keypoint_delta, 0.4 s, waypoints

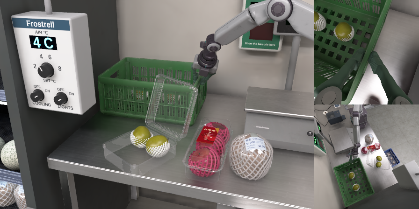R 160 434 1171, -11 81 57, 96 23 -14, 11. Camera 598, 0 42 91, 100 1 0

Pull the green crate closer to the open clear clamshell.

R586499442504502497496499499
